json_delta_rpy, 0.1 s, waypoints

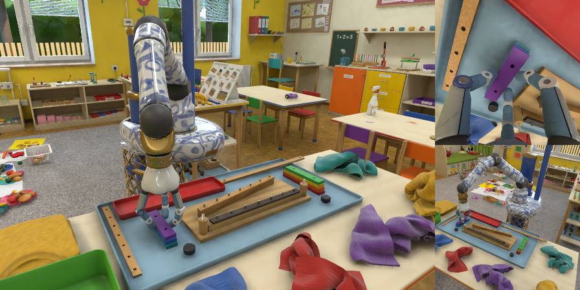R 482 -341 41, 0 1 -100, 16 99 1, 35, tips 0 -29 148, 20 13 146, -21 13 146. Base. Camera 1041 -669 466, -70 63 -34, 67 74 1

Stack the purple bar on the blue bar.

{"arm": {"position": {"x": 0.4, "y": 1.0, "z": 8.7}, "rotation": {"roll": -0.2, "pitch": 0.0, "yaw": -0.5}, "grip": 0.29, "thumb": {"thumb_x": 0.0, "thumb_y": -1.9, "thumb_z": 0.0}, "index": {"index_x": 2.5, "index_y": 0.9, "index_z": -0.1}, "middle": {"middle_x": -2.5, "middle_y": 1.0, "middle_z": 0.0}}, "base": {"forward": 0.7, "left": 0.5, "turn_left": 0.0}}
